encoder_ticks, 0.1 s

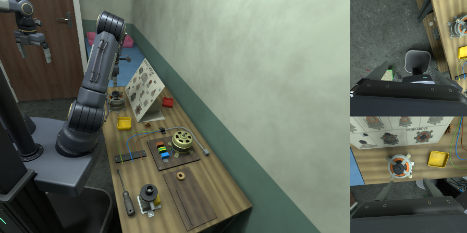R joints -19 36 -8 88 -17 62 81, 507 -136 219, 0 0 -100, -87 -49 0, 80. L joints -23 6 -8 103 -19 78 19, 381 203 340, 0 0 -100, 0 -100 0, 110. Torso joints 560. Base. Camera -442 -504 780, 79 -4 -61, 9 -98 18
1833,2456,1956,3049,1855,2751,2975,80,1789,2115,1953,3215,1832,2930,2270,110,560,0,0,2048

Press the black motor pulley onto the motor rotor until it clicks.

1816,2397,1951,3130,1848,2736,2990,80,1789,2115,1953,3215,1832,2930,2270,110,560,0,0,2048
